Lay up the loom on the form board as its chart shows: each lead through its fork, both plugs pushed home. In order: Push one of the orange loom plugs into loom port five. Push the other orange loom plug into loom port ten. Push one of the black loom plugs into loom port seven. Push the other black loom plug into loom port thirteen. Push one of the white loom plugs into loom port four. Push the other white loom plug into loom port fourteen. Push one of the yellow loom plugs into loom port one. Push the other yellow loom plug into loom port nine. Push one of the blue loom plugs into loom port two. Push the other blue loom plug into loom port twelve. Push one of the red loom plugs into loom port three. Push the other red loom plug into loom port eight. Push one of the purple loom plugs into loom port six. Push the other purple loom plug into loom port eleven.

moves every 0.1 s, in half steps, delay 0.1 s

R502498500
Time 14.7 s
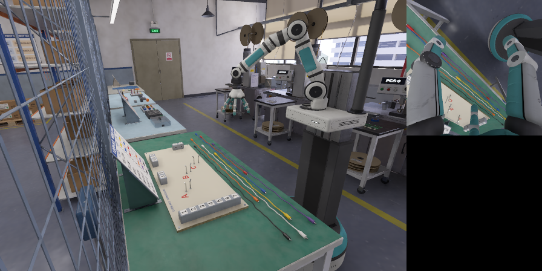C521 R550593613500600500533500406158t500410647i585472647m553573647r447573647l415472647e628473580

B502499500
B508498501
B517495503
B525493504
B532491504
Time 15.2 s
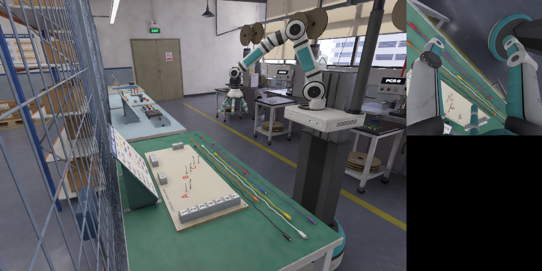C521 R546592612500600500533500406158t500410647i585472647m553573647r447573647l415472647e624473579

B538489505
B544487507
B548486507
B551486507
B553486508
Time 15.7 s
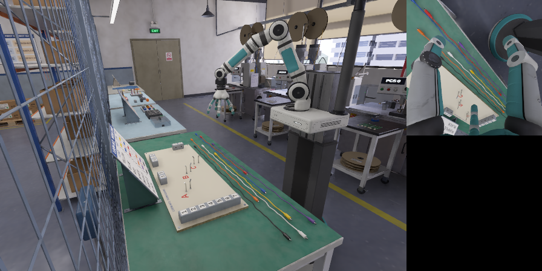C521 R520593608500600500535500406158t500410647i585472647m553573647r447573647l415472647e602473577

B553485508
B552485507
B549486507
B545487507
B540489506
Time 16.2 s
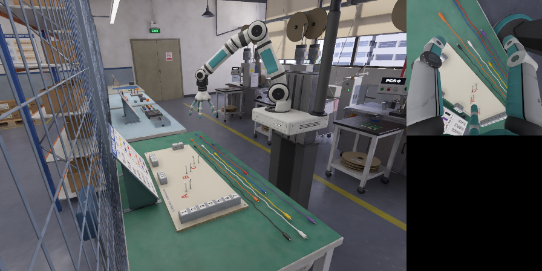C521 R492593602500600500538500407158t500410647i585472647m553573647r447573647l415472647e572473573

B535490505
B528492504
B520494503
B512497502
hold
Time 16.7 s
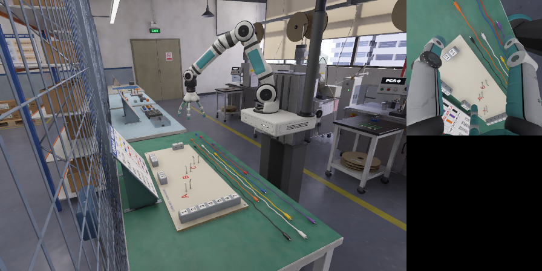C521 R473593598500600500540500408158t500410647i585472647m553573647r447573647l415472647e554473570

hold
hold
hold
hold
hold
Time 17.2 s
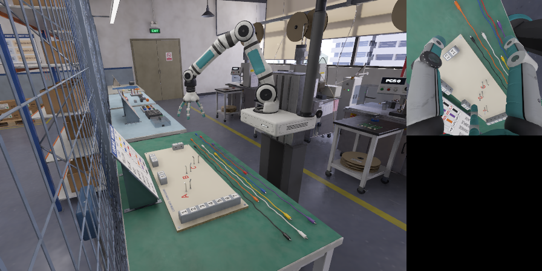C521 R473593597500600500540500408158t500410647i585472647m553573647r447573647l415472647e553473570

hold
hold
R502492501
R502480501e500482500
R502466501e498464499
R502454501e500456500
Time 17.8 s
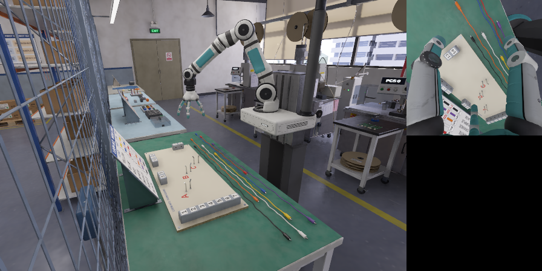C521 R473590597500600500540500408158t500410647i585472647m553573647r447573647l415472647e553472570

R502448501e504456499
R502448501e504458499
R502456501e500460500
R502460501e498460499
R502458501e500460500
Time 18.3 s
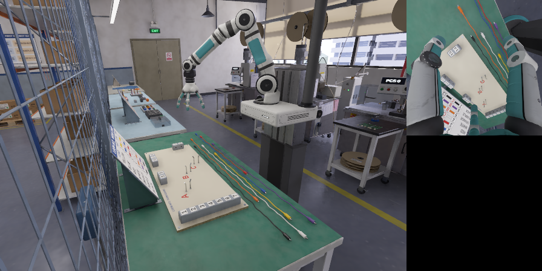C521 R473577597500600500540500408158t500410647i585472647m553573647r447573647l415472647e554460570

R503460499e500460500
R503464499e497460501
R502474501e491462503
R502486501
R502496501
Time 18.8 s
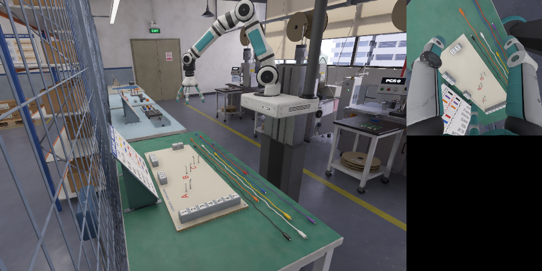C521 R473568597500600500540500408158t500410647i585472647m553573647r447573647l415472647e553449570

hold
hold
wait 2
Ri505499498l495499498
Ri513496493l487496493
Ri519494489l481494489
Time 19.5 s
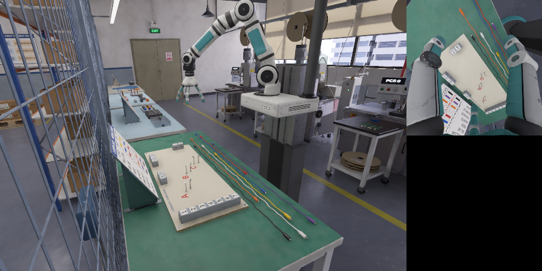C521 R473568597500600500540500408158t500410647i588472646m553573647r447573647l412472646e553448570

Ri518494488l482494488
Ri513496491l487496491
Ri509497493l491497493
Ri506498495l494498495
Ri505498496l495498496
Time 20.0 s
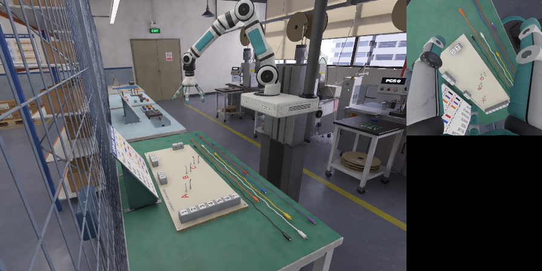C521 R473568597500600500540500408158t500410647i609465632m553573647r447573647l391465632e553448570

R504502495500502500500t500502500m499499500r501499500
R518516468500512500500t500505500m497496500r503496500
R536532438500522500500t500508500m495493500r505493500
R546540418500528500500t500510500m494492500r506492500
R550544413500532500500t500510500m494491500r506491500
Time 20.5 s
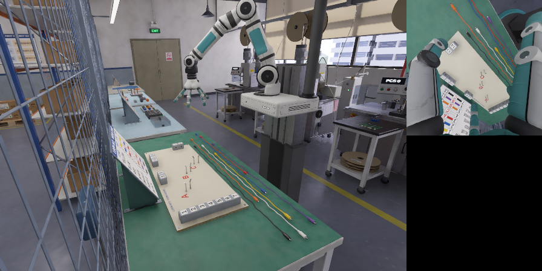C521 R478573588500600500529500404150t500417647i613463629m549567647r451567647l387463629e554447568

R548544412500532500500t500508500m494491500r506491500
R548544412500530500500t500506500m494491500r506491500
R550544413497530501500t500505500m494491500r506491500
R550546413497532501500t500506500m493491500r507491500
R550546415498532499500t500507500m493491500r507491500
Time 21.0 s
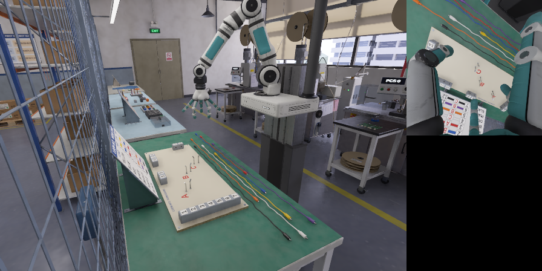C521 R491586564500600500499500400121t500428647i613463629m540554647r460554647l387463629e558446561

R548546414498532499500t500508500m493491500r507491500
R548544414498532499500t500508500m493491500r507491500
R548544412498532499500t500508500m493491500r507491500
R548546412498532499500t500508500m493491500r507491500
R548546414497532501500t500508500m493490500r507490500
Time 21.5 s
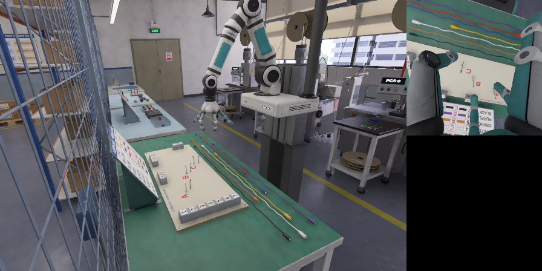C521 R504598540500600501469501405091t500440647i613463629m530541647r470541647l387463629e554447552

R550546415497530501500t500509500m493490500r507490500
R548544414498530499500t500510500m493490500r507490500
R548544414498532499500t500511500m493490500r507490500
R548546414498532499500t500511500m493490500r507490500
R546546412498532499500t500511499m493490499r507490499
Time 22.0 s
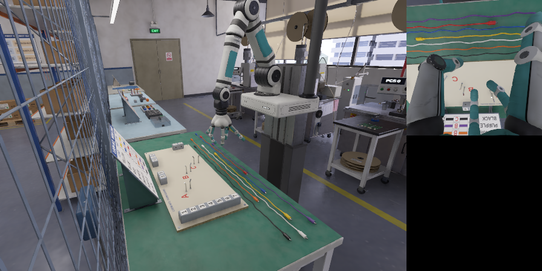C521 R517611516500600501442501418059t500455647i613463629m520527647r480527647l387463629e548453537

R546544412498532499500t500511499m493490499r507490499
R548544414498532499500t500511500m496495500r504495500
R548546414498532499500t500512500m497496500r503496500
R546546414497530501500t500511500m498497500r502497500
R546546414496530501500t500511500
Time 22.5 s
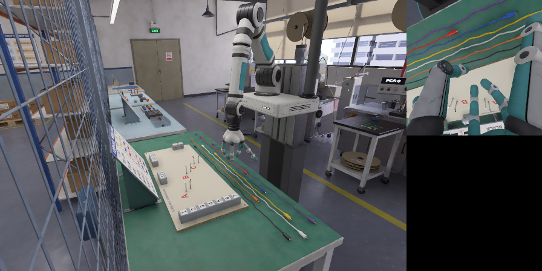C521 R530624492500600501420501439031t500472647i613463629m513517647r487517647l387463629e548462515

R548544412496532499500t500506497i499501501m495494497r505494497l501501501
R546544414498532499500t500501500i500501500m499499500r501499500l501500500
R545548416498532499500t500501500i500500499l500500499
R543550423498530499500t500505498i499500500m498497498r502497498l501500500
R534544439498526499500t500516491i495501504m492488492r508489492l503501503
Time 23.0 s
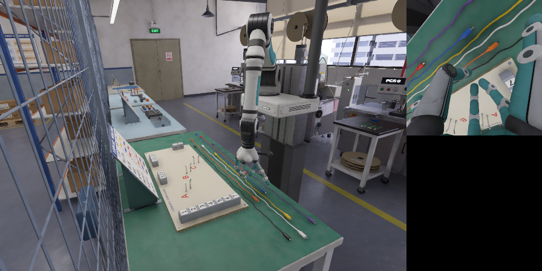C521 R543637468500600501406500466021t500479646i612464630m510514646r490514646l388464630e554475496

R522536457498520499500t500500501i501499500m501501501r499501501l499500500
R510522480498510499500t500499501i501500500m500499500r500499500l499500500
R504506495t500503499i497501503m497498498r503497498l504501504
Rt500497502i501500499m503504502r497504502l499500499
Rt500496503
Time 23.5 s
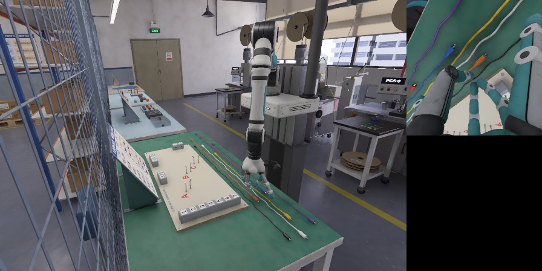C521 R547644460500600500403500477007t500488643i610464632m507509643r493509643l390464631e558484488

Rl497499497
Rl497499497
R501498504
R501496504m500501500r500501500
hold
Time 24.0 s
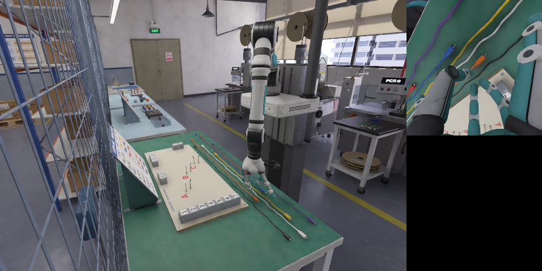C521 R547644460500600500403500477020t500481647i613463629m511514647r489514646l389464631e558484488

hold
hold
R506520495
R512542487
R513552485
R510550488
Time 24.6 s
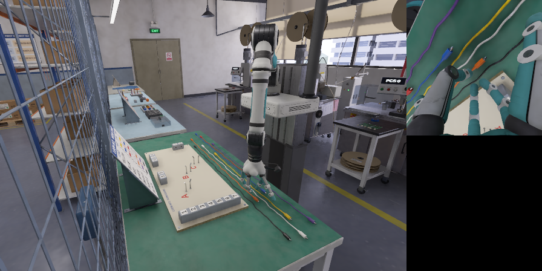C521 R548649459500600500403500477021t500481647i613463629m511515646r489515646l389464631e558488486

R506544495
R502532501
R501516503
hold
hold
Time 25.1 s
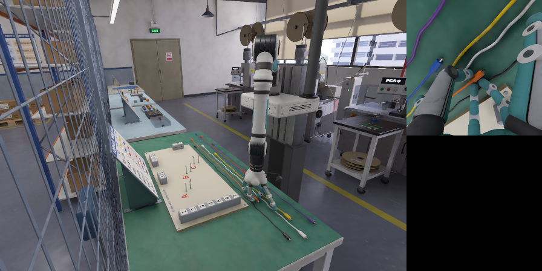C521 R549658457500600500403500477020t500482646i613463629m511514646r489515646l389464631e558496481

Rt500502501m499498501r501498501
Rt500503501m498497501r502497501
Rt500503501
Rt500503500m498497500r503497500
Rt500509495i498501502m495493496r505493496l500500499
Rt500519487i494502505m490486489r511486489l503501502
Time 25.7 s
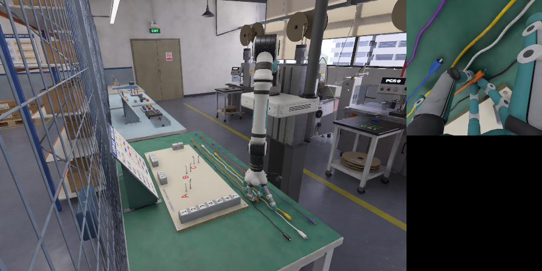C521 R549657456500600500403500477013t500486646i613463629m508512646r491512646l389464631e558496481

R501500504t500524483m487482485r513483485l506502505
R501478504i494502505m488483487r512484487l506502505
R501458504t500523483i494502505m487482485r512483486l504501503
R501450504t500523483i494502505m487481485l502501502
R501464503i494502504l501500501
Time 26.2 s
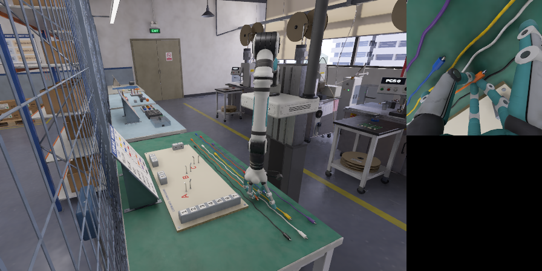C521 R549654457500600500403500477007t500489644i606466635m506511645r494509644l398467639e558493483

R499482502i494502504m488481485
Ri493502504l501500500
Ri493502504
Rt500522484i493502504m488482486
R501494503i493502504
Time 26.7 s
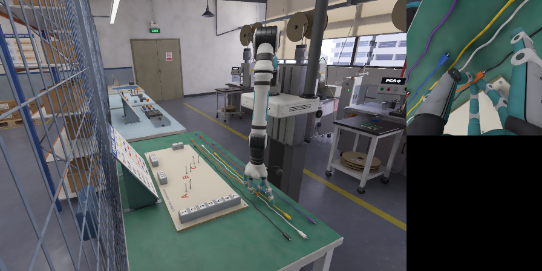C521 R549649457500600500403500477007t500489644i596469641m506510645r493509644l403468642e559489485

R495472503498502499500
R482450505
R454450513498502499500
R425460519497504497500
R407476521495506496500
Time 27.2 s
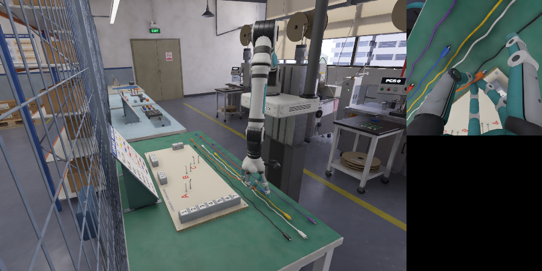C521 R544641457500600499402500478007t500489644i590471645m506510645r493509644l405469643e557482490

R401488522494506498500
R401496522494504498500
R401500515492504498500
R405514502492500498500
R414530486492494498500
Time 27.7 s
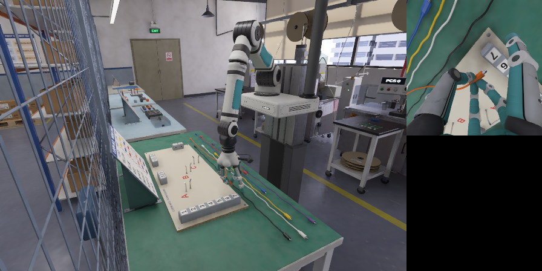C521 R517638462503600493402502482007t500489644i589471645m506510645r493509644l405469643e540482499

R435542473497490501500
R456544465505490506500
R477538466512492508500
R489528474516496509500
R495514488511498505500
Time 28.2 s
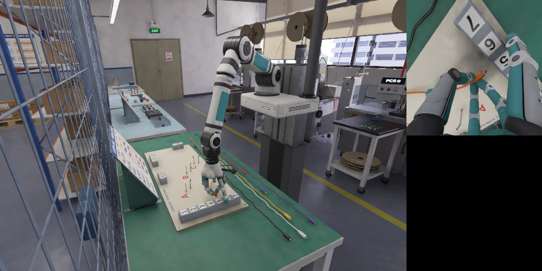C521 R501649455503600495403501475007t500489644i589471645m506511645r493509644l405469643e532497496

hold
R499498504
hold
hold
R503498497t500523483m488481485
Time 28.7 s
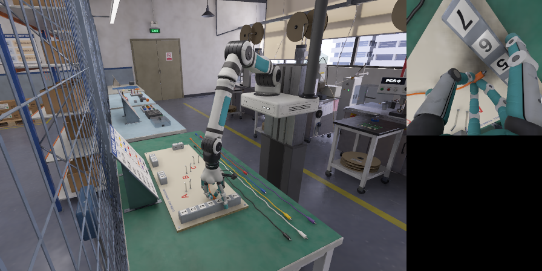C521 R500651453501600500403501474007t500489644i589471645m506511645r493509644l405469643e533500494

R505498489499498502500
R507498485499496502500r513482485
R509498486
R508498482
R509496471
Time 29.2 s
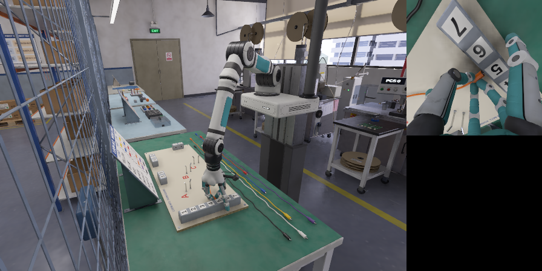C521 R502651450500600500404500473006t500489644i589471645m506510645r494509644l405469643e534501492

R506494473
R504494480
R500496494
R499496504
R499496504
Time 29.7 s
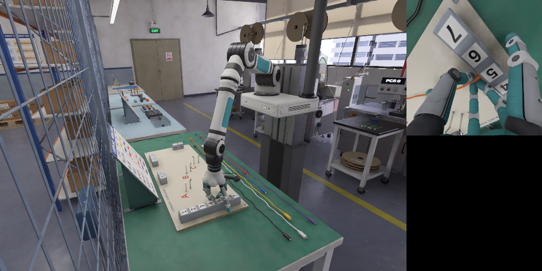C521 R503651448500600501404500473006t500489644i589471645m505510645r493509645l405469643e535502491

hold
hold
Rm489482485r512483486l493498495
Rt500514490i508498496m494488491r508490492l494498496
Rt500500499i517495490m501499499r500500499l489496492
Rt500492502i517495489m505505502r496506502l483494486
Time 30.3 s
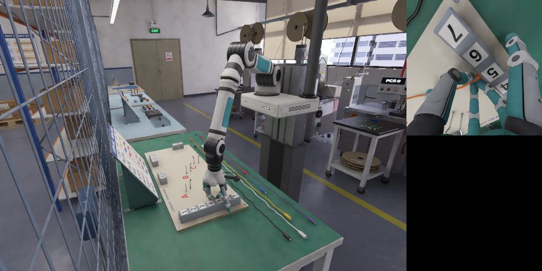C521 R502651449500600500404500473006t500489644i591471645m506510645r493509645l404469642e535501492

Rt500492502i513496491m506505502r495507502l485495488
Rt500492502m507505502
R499498502t500497501i505498496m507505502r498503501
Rm508505502
Rt500501500i504498496
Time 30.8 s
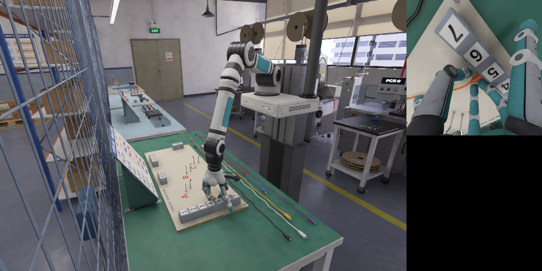C521 R503651449500600500404500473021t500480647i608465634m508514645r488516647l388463630e535501492

Ri504498496m508504502
Ri503499497m508503503
R501488498t500501500m504501502r501499500
R501464498t500503498i500501500m502499500r502497498l501501501
R498442508t500501500i501500499m502499500r500499500l500501500
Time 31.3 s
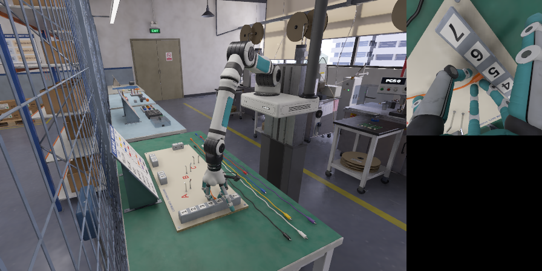C521 R502650449500600500404500473023t500481647i612463630m510517646r488516647l387463629e535500492

R495432536500498500500m500499500
R490442564r500501501l499500499
R485468588500496500500
R481490601500494500500
R482500605501494498500
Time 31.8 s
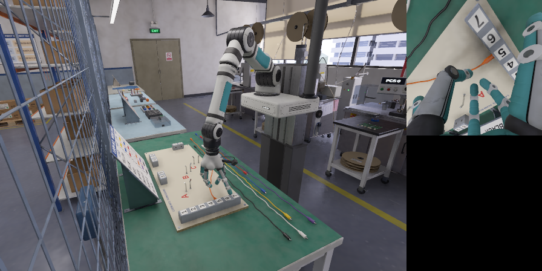C521 R500637461499600499404499471021t500482647i613464629m512516647r489515647l387464629e535486501

R481500607501494498500
R481500607502494501500
R484500606502496501500
R484500606500496500500
R482500605500494500500
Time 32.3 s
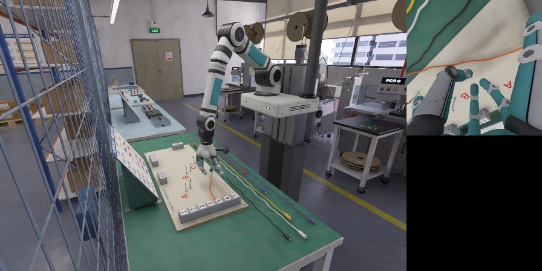C521 R495637489500600500406500466021t500482647i613464629m511515647r489515647l387464629e527481514

R482500605502494501500
R482500605502494501500
R483500608
R481500607500496500500
R482500605500494500500
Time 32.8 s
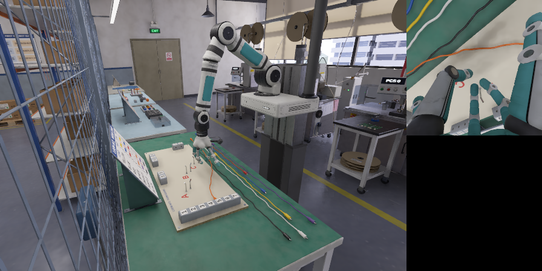C521 R490638518500600499408500461021t500482647i613464629m511515647r489515647l387464629e519478531

R482500605502494501500
R484500606502494501500
R482500605
R482500605501496503500
R482500605502494501500
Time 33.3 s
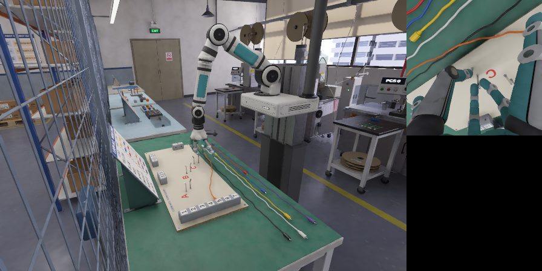C521 R484638546500600499410500457021t500482647i613464629m511515647r489515647l387464629e514478551

R482500605502494501500
R482502605502494501500
R484500604500494500500
R482500603500496500500
R482500603502496501500
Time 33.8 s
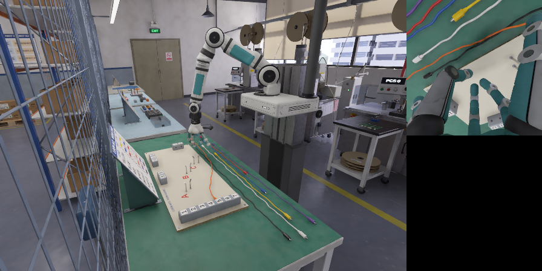C521 R479638575500600499413500451021t500482647i613464629m511515647r489515647l387464629e513480570

R482500603502494501500
R482500603502494501500
R482500605502496501500
R482500603502496501500
R482500603502494501500
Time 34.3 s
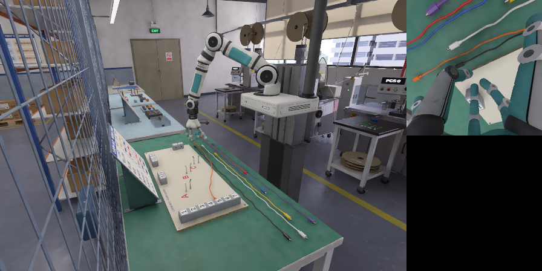C521 R474639604500600499415500447021t500482647i613464629m511515647r489515647l387464629e515484588

R484500604502494501500
R484498604500496500500
R483498602500496500500
R483502602502494501500
R484508598502494501500
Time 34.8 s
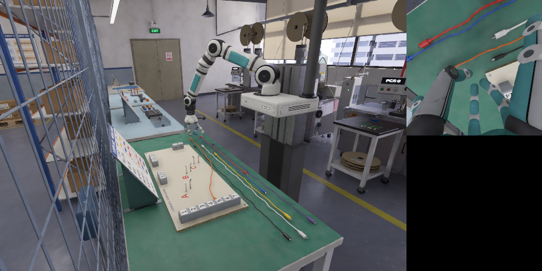C521 R469639630500600499417499444021t500482647i613464629m511515647r489515647l387464629e517493602

R487516588502496501500
R490524566502496501500
R493526542
R498514518
R501502504
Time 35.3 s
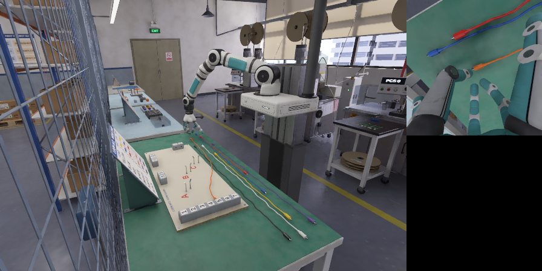C521 R465645653501600499420500440021t500482647i613464629m511515647r489515647l387464629e518506612

hold
hold
hold
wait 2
R503496497
hold
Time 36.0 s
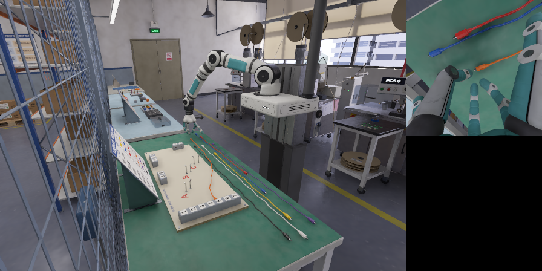C521 R465645654500600500420500440021t500482647i613464629m511515647r489515647l387464629e518506612

hold
hold
R507516483500502500500
R510534469500506500500
R511544466500506500500
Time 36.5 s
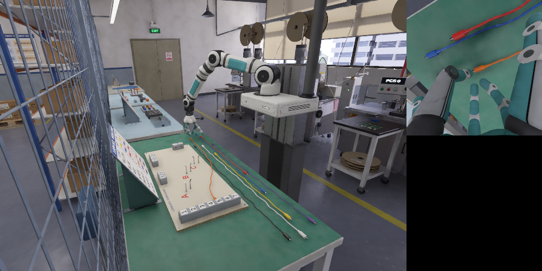C521 R466648651500600500419500441021t500482647i613464629m511515647r489515647l387464629e518507612

R510544474499506502500
R509540484
R504530495
R503516499
Rm499500500
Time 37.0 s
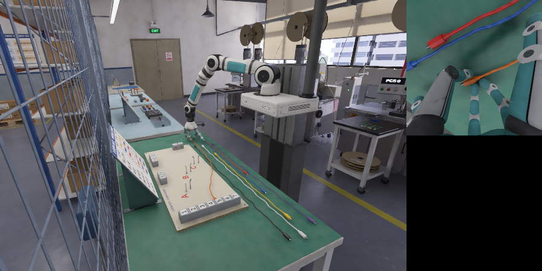C521 R467657647500600499417499444020t500483646i613464629m511515646r490515646l387464629e515513611

Rr499500501
Rt500498501
Rt500500501r500499501
Rt500504500m497497500r502496500
hold
Rt500504500m497496500
Rt500503498i499500501m498497498r502497498l501500500
Rt500514492i495501504m493490493r507489493l505501504
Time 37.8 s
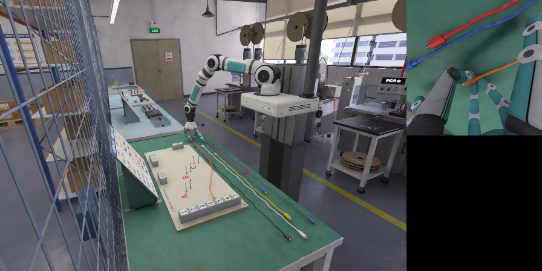C521 R466657647499600500417499444012t500486646i613464629m508512646r492512646l387464629e515513611

R504504495t500522484i494502505m489484487r512482486l506501505
R508484488t500523483i494502505m488484486r513482485l506502505
R510462480t500523483i494502505m489484487r513482485l506502505
R510450480t500523483i494502505m488483486r513481485l506502505
R510456482i494502504r513481484l506502504
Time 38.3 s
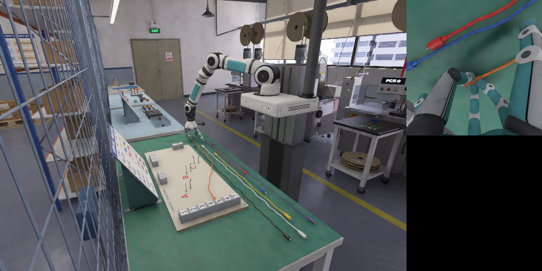C521 R467654645500600499417499444007t500489644i606465634m506510644r494510645l394466635e516509610

R507474492i494502504l506502504
R503490497i494502504l506502504
Ri493502504l507502504
Ri493502504l507502504
R503492497i493502504l507502504
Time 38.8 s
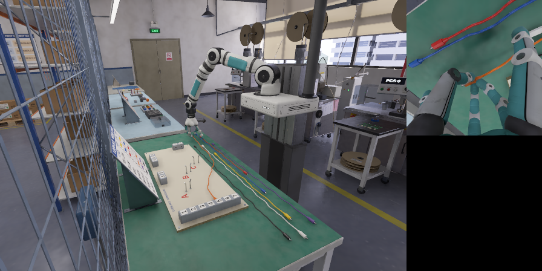C521 R469649643500600499417499444007t500489644i598468641m506510644r494510645l403468641e517503608

R505468489i494502503l506502503
R508440480
R508420473503502499500
R506410468
R502404467500502500500
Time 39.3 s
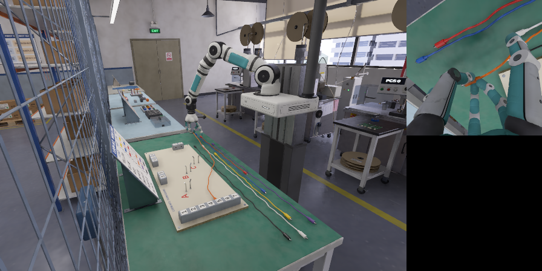C521 R470638639500600500417500444007t500489644i590471645m506510644r494510645l411471645e519492605

R498400466498504499500
R494398465498506499500
R492396464500506500500
R490396463500506500500
R489396463498506499500
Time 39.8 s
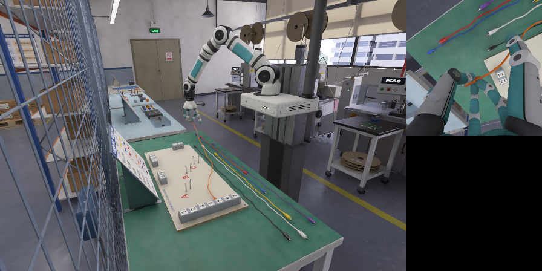C521 R469614631500600500415500447007t500489644i589471645m506510644r494510645l411471645e527473594

R489396463498506499500
R489396463
R489396463500504500500
R489396463498506499500
R487396462498506499500
